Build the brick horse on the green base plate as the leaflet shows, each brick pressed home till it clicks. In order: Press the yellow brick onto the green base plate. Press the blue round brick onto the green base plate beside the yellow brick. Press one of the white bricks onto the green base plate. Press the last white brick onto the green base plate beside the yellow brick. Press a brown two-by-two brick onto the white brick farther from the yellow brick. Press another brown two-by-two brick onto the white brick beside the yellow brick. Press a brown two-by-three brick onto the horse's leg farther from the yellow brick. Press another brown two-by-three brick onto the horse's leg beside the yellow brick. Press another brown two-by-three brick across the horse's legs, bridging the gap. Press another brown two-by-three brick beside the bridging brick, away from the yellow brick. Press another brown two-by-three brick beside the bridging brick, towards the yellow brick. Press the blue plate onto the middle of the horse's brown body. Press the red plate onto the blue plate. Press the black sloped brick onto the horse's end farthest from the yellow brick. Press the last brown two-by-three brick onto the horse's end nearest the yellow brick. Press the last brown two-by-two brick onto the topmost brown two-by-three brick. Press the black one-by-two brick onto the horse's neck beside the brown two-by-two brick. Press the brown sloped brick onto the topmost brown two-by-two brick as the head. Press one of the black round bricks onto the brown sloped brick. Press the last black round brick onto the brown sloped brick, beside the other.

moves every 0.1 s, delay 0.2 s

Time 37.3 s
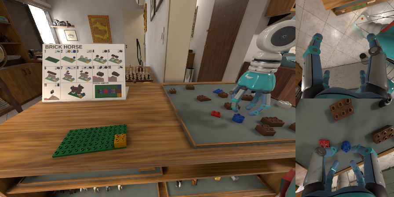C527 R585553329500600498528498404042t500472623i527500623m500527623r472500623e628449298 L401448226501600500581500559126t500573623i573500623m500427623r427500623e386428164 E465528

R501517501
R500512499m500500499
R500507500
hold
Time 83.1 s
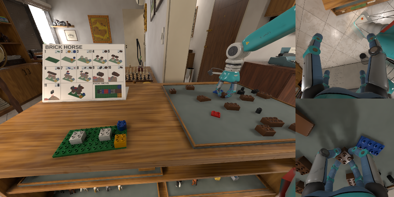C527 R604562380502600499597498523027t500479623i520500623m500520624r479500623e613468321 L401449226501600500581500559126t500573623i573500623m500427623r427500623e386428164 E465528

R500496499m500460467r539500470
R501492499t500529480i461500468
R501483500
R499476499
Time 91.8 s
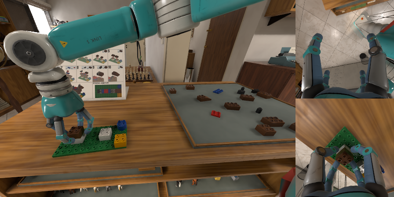C527 R449559307502600501599498516043t500472623i528500623m500528623r472500623e516484323 L401448226501600500581500559126t500573623i573500623m500427623r427500623e386428164 E465528

R501484500
R502476500
R511471502
R528471505500499500500
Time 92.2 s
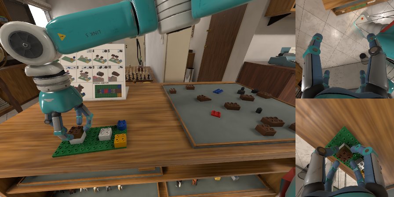C527 R449553307502600501599498516043t500472623i528500623m500528623r472500623e517481324 L401448226501600500581500559126t500573623i573500623m500427623r427500623e386428164 E465528

R542478510
R549486512500498500500
R551493513
R550497514499498499500
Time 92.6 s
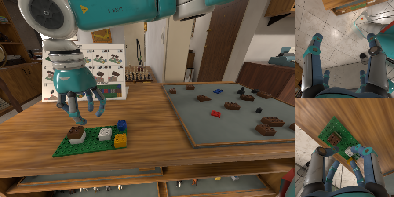C527 R465544311501600501598498518043t500472623i528500623m500528623r472500623e531474333 L401448226501600500581500559126t500573623i573500623m500427623r427500623e386428164 E465528

R550499514499498499500
R551498515
R551498515500498499500
R550498515500498499500e551490503
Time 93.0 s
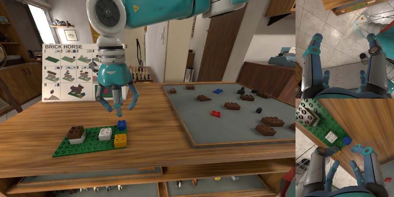C527 R487543318502600500598498520043t500472623i528500623m500528623r472500623e553471339 L401448226501600500581499559126t500573623i573500623m500427623r427500623e386428164 E465528

R550499514500498500500e552489498
R550498514500498500500
R551498514500497499500
R551498515
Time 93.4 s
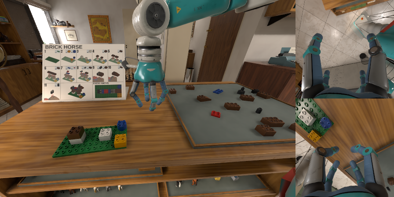C527 R508543324502600500597498523043t500472623i528500623m500528623r472500623e575467338 L401449226501600500581500559126t500573623i573500623m500427623r427500623e386428164 E465528

R551498514500498500500
R551498513500498500500
R551498511500498499500
R551498510500498499500
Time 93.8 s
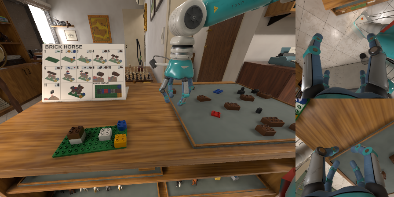C527 R530542331502600500596498527043t500472623i528500623m500528623r472500623e597463331 L401448226501600500581500559126t500573623i573500623m500427623r427500623e386428164 E465528

R552498510500498500500
R552499508500498500500
R552500506500498500500
R552501505500498499500
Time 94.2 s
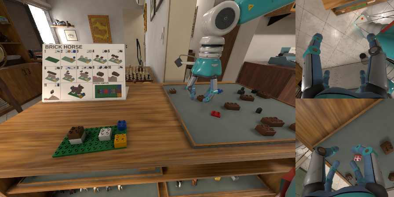C527 R553542335502600500596498529043t500472623i528500623m500528623r472500623e615457318 L401448226501600500581500559126t500573623i573500623m500427623r427500623e386428164 E465528

R549502504
R543504503500499500500
R532507501
R521510500
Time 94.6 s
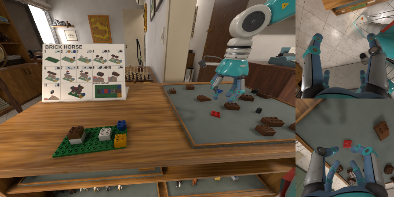C527 R571543337502600500595498531043t500472623i528500623m500528623r472500623e622452307 L401448226501600500581500559126t500573623i573500623m500427623r427500623e386428164 E465528

R511509500
R505506500
R501503500
hold
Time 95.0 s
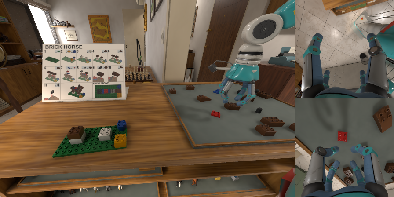C527 R579547337502600500595498532043t500472623i528500623m500528623r472500623e625450303 L401448226501600500581500559126t500573623i573500623m500427623r427500623e386428164 E465528

hold
hold
B500500495
B500500483
B500500468
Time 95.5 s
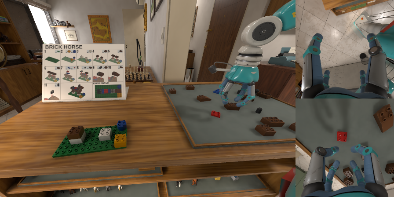C527 R579548337502600500595498532043t500472623i528500623m500528623r472500623e625450303 L401448226501600500581500559126t500573623i573500623m500427623r427500623e386428164 E465528

R502498499 B500499463
R501499499 B500498473
hold
R499499500
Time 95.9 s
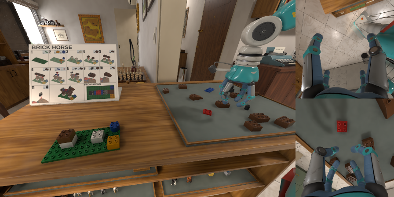C527 R580548337502600500595498532043t500472623i528500623m500528623r472500623e625450302 L401448226501600500581500559126t500573623i573500623m500427623r427500623e385428165 E465528

hold
hold
hold
hold
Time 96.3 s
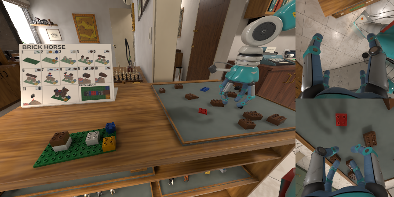C527 R579548337502600500595498532043t500472623i528500623m500528623r472500623e625450303 L401448226501600500581500559126t500573623i573500623m500427623r427500623e386428164 E465528

hold
hold
R503499495 B500500500
R506499489500502501500
